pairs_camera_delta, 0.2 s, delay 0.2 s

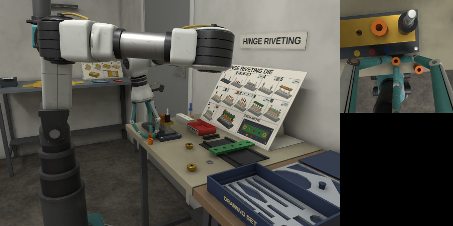R -77 85 964, 16 93 34, -14 36 -92, 19, tips 0 -18 198, 13 8 198, -13 7 198. Base. Camera 356, 0 -96 -27

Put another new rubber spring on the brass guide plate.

position x=+2 y=+0 z=+0 grip=-1 thumb thumb_x=+0 thumb_y=+2 thumb_z=+1 index index_x=+0 index_y=+0 index_z=+1 middle middle_x=+1 middle_y=+0 middle_z=+2 | base forward=+0 left=+0 turn_left=+0.0
